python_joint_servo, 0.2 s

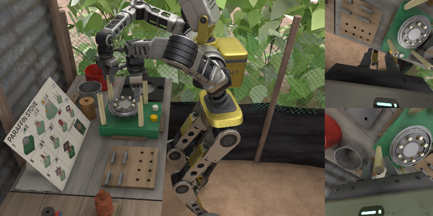R joints 106 35 -108 96 -77 80 -165, 463 -146 184, 0 0 -100, -69 73 0, 34. L joints 142 33 -127 122 -54 68 65, 338 128 263, 0 0 -100, -3 -100 0, 37. Torso joints 395. Base. Camera 363 1114 947, -10 -79 -60, -99 13 0
right.servo_j([1.857, 0.609, -1.893, 1.680, -1.351, 1.392, -2.886])
right.gripper.move(0.034)
left.servo_j([2.480, 0.577, -2.223, 2.127, -0.940, 1.188, 1.142])
left.gripper.move(0.037)
torso.move(0.395)
base.move(0.000, 0.000, 0.000)

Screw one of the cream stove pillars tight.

right.servo_j([1.854, 0.611, -1.895, 1.683, -1.354, 1.388, -2.884])
left.servo_j([2.506, 0.490, -2.226, 2.112, -0.880, 1.141, 1.602])
torso.move(0.397)
